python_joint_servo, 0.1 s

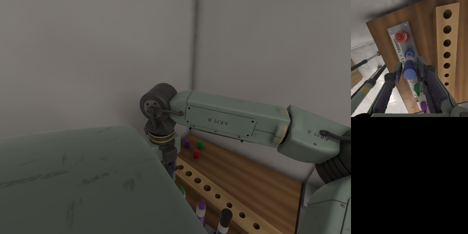R joints -13 111 -75 117 -65 93 36, 321 393 953, 0 1 -100, 99 12 0, 31. Torso joints 611. Base. Camera 198 80 1363, 39 76 -52, 89 -46 0
arm.servo_j([-0.225, 1.931, -1.313, 2.041, -1.140, 1.618, 0.634])
arm.gripper.move(0.031)
torso.move(0.611)
base.move(0.000, 0.000, 0.000)

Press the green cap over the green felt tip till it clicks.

arm.servo_j([-0.225, 1.932, -1.314, 2.041, -1.140, 1.618, 0.633])
arm.gripper.move(0.039)
